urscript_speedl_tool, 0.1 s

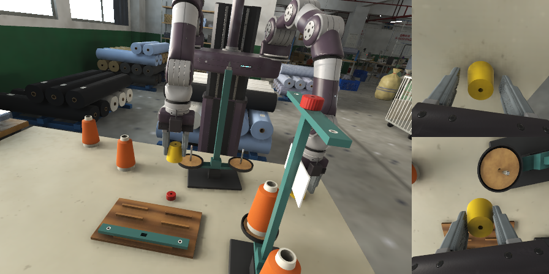R -57 325 591, 0 100 0, 100 0 2, 42. L 354 430 603, 0 100 0, 99 0 12, 68. Base. Camera 460, 4 42 91, 99 -10 0

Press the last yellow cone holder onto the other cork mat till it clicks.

speedl(in_tool([0.000, 0.000, 0.000, 0.00, 0.00, 0.00]), a=5) # right
rq_move(167) # right
speedl(in_tool([0.000, 0.000, 0.000, -0.04, -0.01, 0.00]), a=5) # left
rq_move(71) # left
set_base([0.000, 0.000, 0.00])
